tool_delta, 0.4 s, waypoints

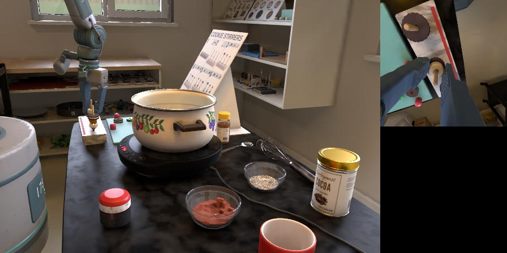R -346 310 1081, -12 99 4, -96 -12 27, 27. Base. Camera 397, 1 32 95, 100 -2 0

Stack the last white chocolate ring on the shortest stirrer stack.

R500499501500500500515 B500500500
